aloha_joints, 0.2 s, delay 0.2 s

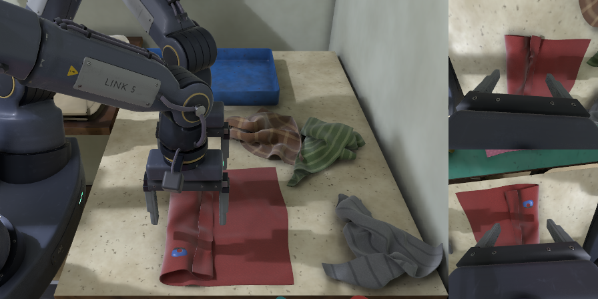R joints -18 27 4 106 -24 57 -54, 420 -107 78, 0 0 -100, -100 0 0, 100. L joints -22 33 10 101 -26 60 -44, 420 37 78, 0 0 -100, 100 0 0, 100. Torso joints 399. Base. Camera 483 -653 611, -1 81 -59, 100 1 0
[-0.381, 0.583, 0.168, 1.756, -0.456, 1.042, -0.761, 0.91, -0.309, 0.466, 0.065, 1.846, -0.427, 1.002, -0.939, 0.91, 0.399, 0.000, 0.000, 0.000]

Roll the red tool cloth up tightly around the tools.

[-0.457, 0.497, 0.136, 1.907, -0.567, 0.897, -0.624, 0.91, -0.370, 0.374, 0.041, 2.000, -0.535, 0.847, -0.814, 0.91, 0.399, 0.000, 0.000, 0.000]
